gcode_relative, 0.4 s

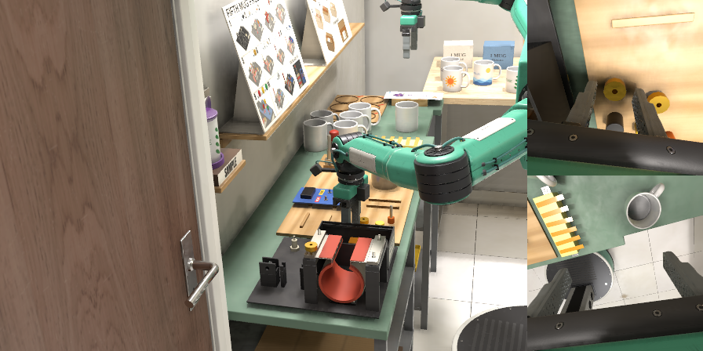R 517 -397 306, 0 0 -100, 0 -100 0, 110. L 510 355 35, 0 1 -100, -17 -99 -1, 43. Base. Camera 69 1851 849, 38 -84 -39, -92 -38 -7

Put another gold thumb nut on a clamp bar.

T2 G91 G1 X0.3 Y-0.6 Z-9.4
